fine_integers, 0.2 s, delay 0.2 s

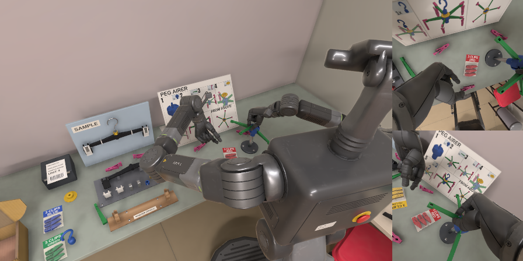R 462 -51 967, 0 20 -98, 92 38 7, 0, tips 15 40 124, 16 52 125, 6 46 63, -10 43 55, -22 42 51. L 433 121 948, -62 -59 -52, -53 -17 83, 11, tips 15 -28 125, 15 -66 126, 6 -43 74, -10 -40 66, -21 -39 60. Base. Camera -267 409 1709, 71 -19 -68, -24 -97 1
46213,-5097,96741,-16689,-25120,-2510,0,1521,3980,12393,1649,5242,12537,638,4553,6263,-1001,4323,5549,-2183,4173,5090,43294,12145,94820,18392,-10743,-3290,1084,1532,-2847,12468,1534,-6551,12565,646,-4310,7410,-1003,-4046,6619,-2123,-3938,5979,0,0,0

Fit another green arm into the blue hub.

46149,-5208,96091,-16040,-25319,-1910,0,2317,6959,10973,2260,2387,11016,638,4550,6248,-1015,4354,5528,-2134,4144,5128,43308,12136,94823,18388,-10743,-3288,1084,1538,-2805,12487,1525,-6584,12570,641,-4319,7430,-1007,-4045,6618,-2095,-3949,5986,4,-4,-2
